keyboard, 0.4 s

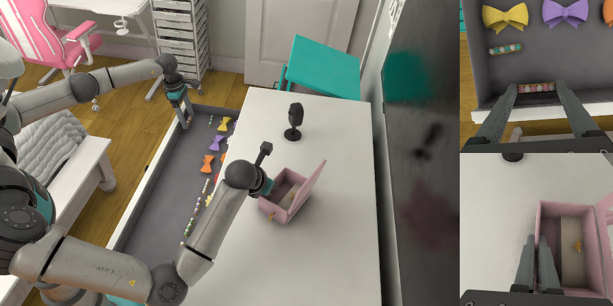R 110 762 611, 40 77 50, 78 -1 -62, 5. L -159 845 987, 21 98 -5, -23 0 -97, 63. Camera 891, -1 72 69, 100 1 0

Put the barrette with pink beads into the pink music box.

R> a67 w5 q9 L> d7 r52 s26 l2 x10
